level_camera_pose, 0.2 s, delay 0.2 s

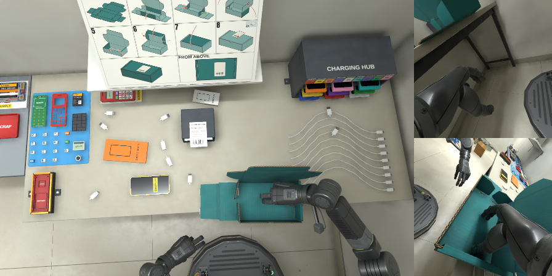R 251 1147 32, -1 100 1, -100 -1 3, 78, tips 15 0 125, 24 94 125, 6 93 125, -10 40 66, -21 39 59. L -52 1340 -154, 30 95 8, -73 28 -63, 65, tips 15 -7 124, 24 -86 125, 6 -87 125, -10 -40 66, -21 -39 60. Base. Camera 1984, 0 98 22, 100 0 0
R563787258499600501400499503078t500500500i500500500m500500500r500500500l500500500 L487835211530595508427528437065t500500500i500500500m500500500r500500500l500500500 B500500500

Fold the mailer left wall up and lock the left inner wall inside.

R563790258502600500400502503084t501499500m498511501 L491823218549584523435553446065i501499500r500500499
